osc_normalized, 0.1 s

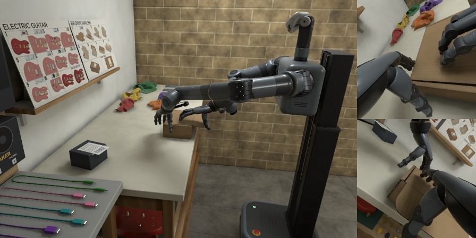R 556 88 900, 30 4 -95, 95 11 30, 96, tips 18 -36 107, 32 130 106, 6 131 107, -21 131 104. L 701 147 904, -2 -7 -100, -63 78 -5, 96, tips 17 13 122, 29 -105 124, 6 -107 124, -18 -107 121. Base. Camera 364 1425 1465, 19 -91 -37, -98 -21 2

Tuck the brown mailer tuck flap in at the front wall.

[0.002, 0.000, -0.005, -0.003, -0.011, 0.003, -1.00, 0.000, 0.000, 0.000, 0.000, 0.000, 0.000, 0.000, 0.000, 0.000, 0.000, 0.000, 0.000, 0.000, 0.000, 0.000, 0.000, 0.000, 0.000, -1.00, 0.000, 0.000, 0.000, -0.002, -0.008, 0.000, 0.000, 0.000, 0.000, 0.000, 0.000, 0.000, 0.000, 0.000, 0.000]
